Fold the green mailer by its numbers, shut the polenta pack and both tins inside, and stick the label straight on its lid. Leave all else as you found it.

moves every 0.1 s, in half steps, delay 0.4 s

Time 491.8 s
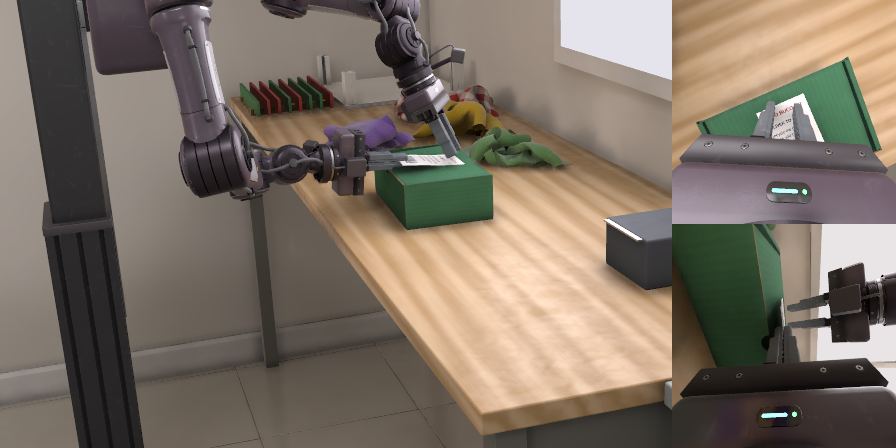C518 R522622706596510527510400502000e447593617 L544623709540590486469500405024e471552778

R489502496
R454492472e465496468
R419482440500500502511e429488436 L494510501
R423466407500500500500e423468409 L479494498
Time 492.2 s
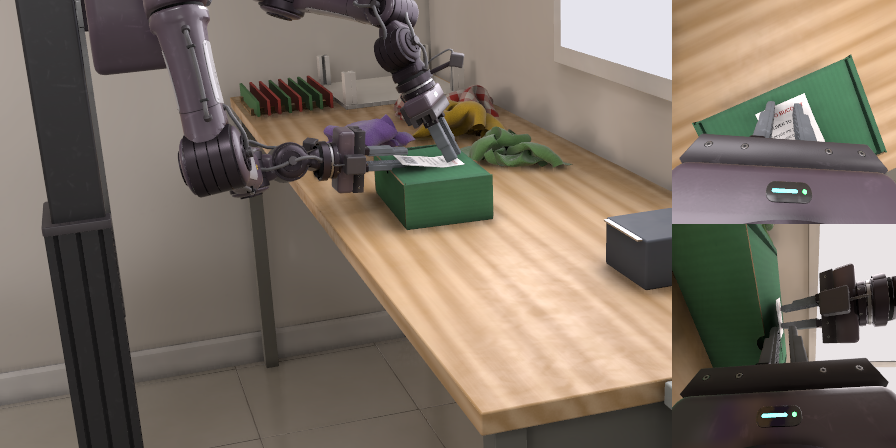C518 R522620706596510527509400502013e447593617 L544623709541590487469500405025e471552778

R449456392500500498518e454450399 L464480495
R474462419e483454424 L456482492
R491474455500500498522e490470457 L452500493
R499482472 L467520498
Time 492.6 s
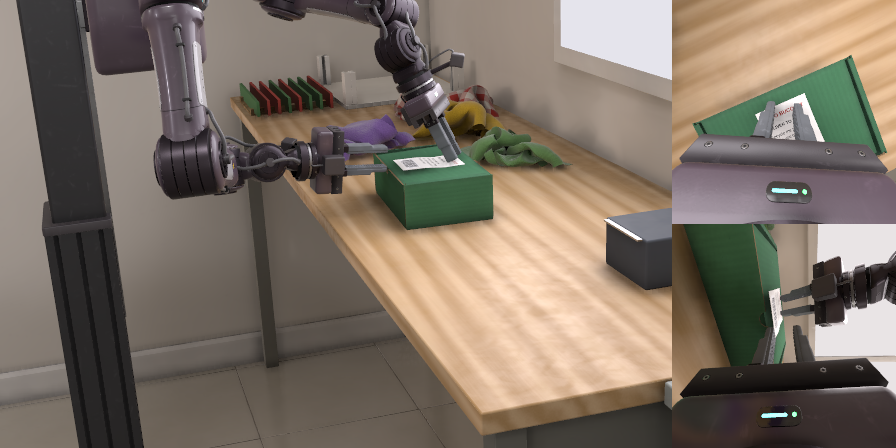C518 R511618697596511527511401502024e439592610 L544623709541590487469500405024e471552778

R497486476 L488526500
R499490484 L498518500
R499496494 L496510499
L483494497
